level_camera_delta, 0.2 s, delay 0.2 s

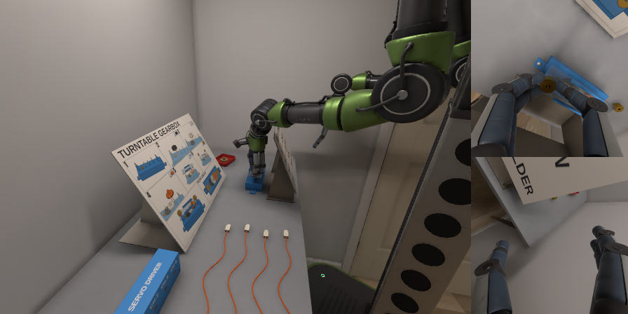R 311 271 921, -63 71 31, -63 -71 32, 126, tips 0 -75 146, 12 74 147, -12 74 147. L 75 362 721, 0 100 0, -28 0 96, 15, tips 0 16 145, 12 -15 146, -12 -16 146. Base. Camera 443, 0 39 92, 100 -1 0

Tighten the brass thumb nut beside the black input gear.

R500500500t500500500 L502500500500590501485t500477489i500518493m500517493 B500500500
